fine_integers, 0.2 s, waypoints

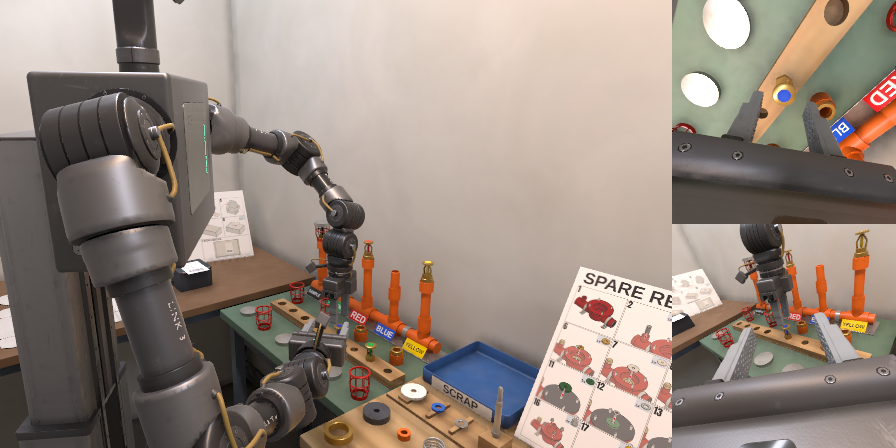R 369 112 185, 31 95 0, 95 -31 0, 66. L 428 368 88, 0 0 -100, 61 79 0, 46. Base. Camera 268 -837 668, 12 96 -25, 99 -12 1
36899,11151,18526,-14377,-10413,-14438,6637,42777,36810,8821,-10138,-29734,-51,4642,0,0,0

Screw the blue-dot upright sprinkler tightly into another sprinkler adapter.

36938,11222,18484,-14309,-10444,-14373,6637,42751,36847,5837,-10270,-29702,-30,4642,6,0,4
